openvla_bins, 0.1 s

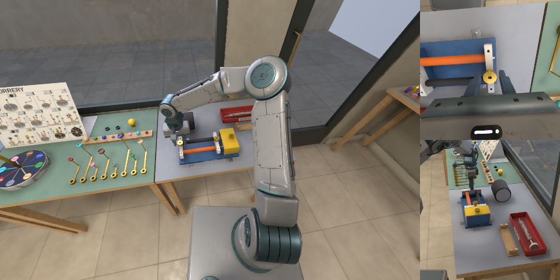R -146 13 760, 0 63 78, -98 15 -11, 38. Base. Camera 695, 0 -62 -79

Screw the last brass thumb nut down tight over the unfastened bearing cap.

128 128 128 128 155 162 0 128 128 128
